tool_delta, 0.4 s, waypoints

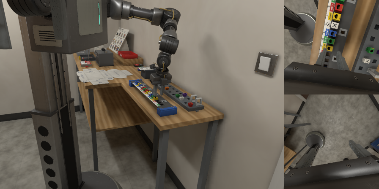R -161 32 310, 0 100 0, -24 0 -97, 110. L 105 404 1037, -7 98 18, 93 0 37, 32. Base. Camera 479, 1 37 93, 100 -3 0

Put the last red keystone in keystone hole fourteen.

R500500500 L415627488500482500500 B500500500
